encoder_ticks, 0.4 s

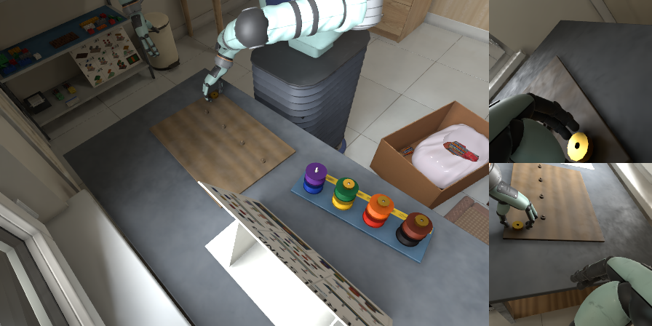R joints 40 94 -24 105 143 -94 12, 423 -367 901, -45 -3 -89, 64 69 -34, 81, tips 13 -10 103, 18 89 104, 3 90 105. L joints 115 3 -105 103 -152 95 -74, 377 -126 762, 0 0 -100, -100 0 0, 39, tips 12 -14 105, 20 -65 105, 5 -65 105. Torso joints 160. Base. Camera 873 617 1500, -38 -47 -80, -72 70 -7
2503,3119,1772,3243,3680,982,2186,81,13,-10,103,18,89,104,3,90,105,3355,2085,852,3217,321,3130,1203,39,12,-14,105,20,-65,105,5,-65,105,160,0,0,2048

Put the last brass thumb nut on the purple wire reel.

2503,3119,1772,3242,3680,982,2186,81,13,-10,103,18,89,104,3,90,105,3354,2084,852,3217,321,3130,1204,28,13,-17,104,20,-61,105,5,-61,105,160,0,0,2048
